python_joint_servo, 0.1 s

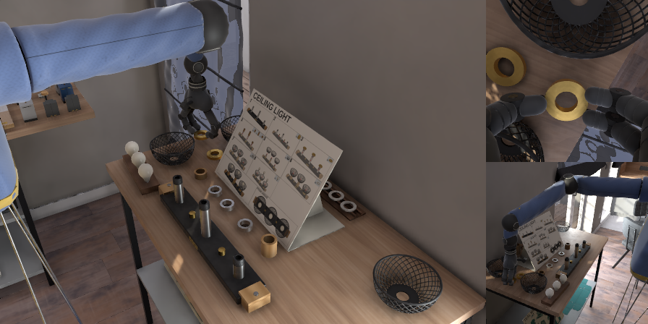R joints 88 -6 -112 70 -68 5 57, 779 236 41, 1 1 -100, -35 94 0, 43, tips 0 -36 159, 15 30 160, -15 30 160. Torso joints 829. Base. Camera 179 -1085 877, 42 72 -55, 86 -51 -2
arm.servo_j([1.541, -0.109, -1.960, 1.219, -1.189, 0.092, 0.999])
arm.gripper.move(0.043)
arm.move_thumb(0.000, -0.036, 0.159)
arm.move_index(0.015, 0.030, 0.160)
arm.move_middle(-0.015, 0.030, 0.160)
torso.move(0.829)
base.move(0.000, 0.000, 0.000)

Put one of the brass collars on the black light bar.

arm.servo_j([1.591, -0.059, -1.931, 1.323, -1.215, 0.098, 0.979])
arm.gripper.move(0.028)
arm.move_thumb(0.000, -0.027, 0.156)
arm.move_index(0.015, 0.024, 0.158)
arm.move_middle(-0.015, 0.024, 0.158)
